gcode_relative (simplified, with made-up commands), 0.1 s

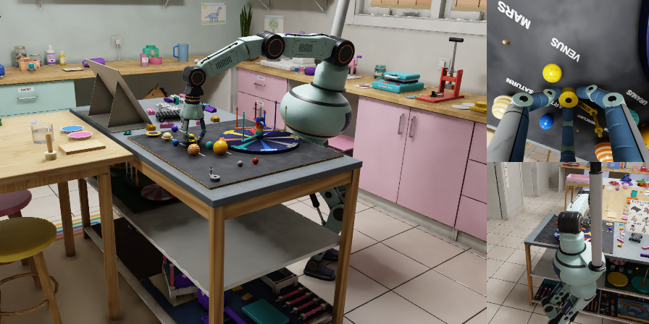R -485 -559 785, -4 -5 -100, 85 -53 -1, 28, tips 0 -21 147, 20 12 146, -19 11 146. Base. Camera 300 -2160 1331, -31 89 -34, 94 34 2

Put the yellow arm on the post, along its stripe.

G91 G1 X0.0 Y0.0 Z1.5 A0.0 B0.0 C0.0 S12.3
M100 (thumb) 0.0 1.5 -0.6
M100 (index) -1.6 -1.1 -1.2
M100 (middle) 1.5 -1.2 -1.2
